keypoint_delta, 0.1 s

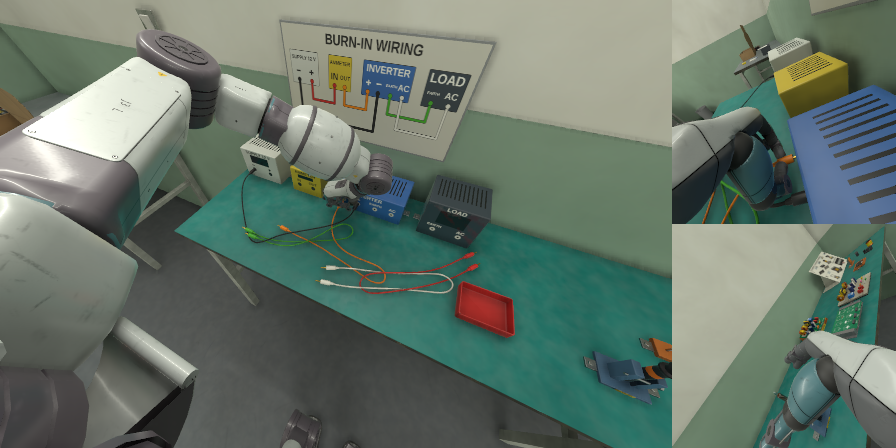R 590 320 -98, -2 19 98, 99 13 -1, 119, tips 21 -14 152, 30 130 154, 6 130 155. L 14 590 560, 4 99 14, 95 1 -32, 0, tips 23 -46 132, 27 -71 135, 9 -55 79. Base. Head 26 51. Camera 622, 0 77 63, 100 0 0

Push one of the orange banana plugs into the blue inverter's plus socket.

R500500500t500500500 L501500502500500500500500500t503480489i504519488m500500500 B500500500
